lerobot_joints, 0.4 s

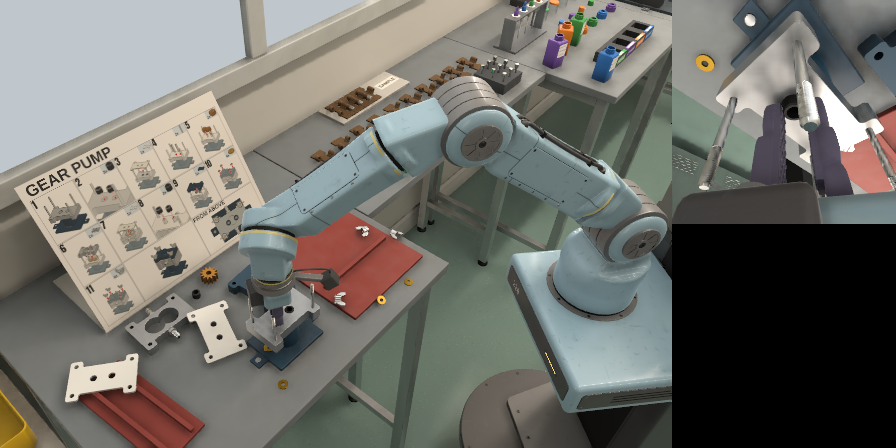R joints -6 47 -2 79 -15 62 -25, 665 54 88, 1 -1 -100, 22 -98 1, 14. Torso joints 532. Base. Camera 641 688 884, -9 -73 -68, -99 12 0
{"j1.pos": -6.4, "j2.pos": 47.2, "j3.pos": -2.0, "j4.pos": 79.4, "j5.pos": -15.4, "j6.pos": 62.3, "j7.pos": -25.1, "grip.pos": 20, "t1.pos": 532.4, "forward.pos": 0.0, "left.pos": 0.0, "turn_left.pos": 0.0}

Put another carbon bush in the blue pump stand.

{"j1.pos": -6.4, "j2.pos": 47.2, "j3.pos": -2.0, "j4.pos": 79.4, "j5.pos": -15.5, "j6.pos": 62.4, "j7.pos": -25.1, "grip.pos": 41, "t1.pos": 531.9, "forward.pos": -0.1, "left.pos": 0.0, "turn_left.pos": 0.0}
